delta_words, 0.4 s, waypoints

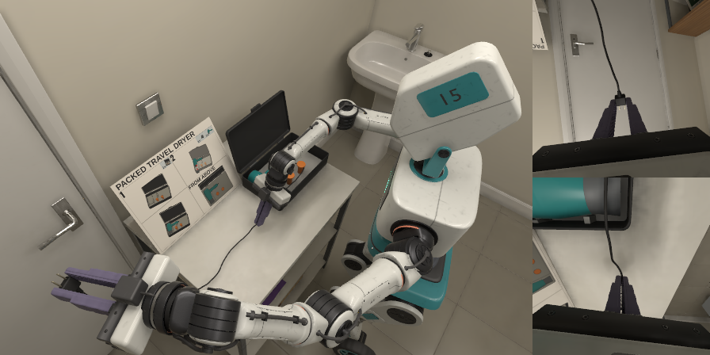R -2 1045 645, -27 93 -25, 68 0 -73, 3. L -299 535 210, -93 25 26, -27 1 -96, 23. Base. Camera 1106, 2 78 63, 100 -2 0

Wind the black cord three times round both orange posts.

R left 1 tipaway 0 close 3 L right 0 close 23 B500500500
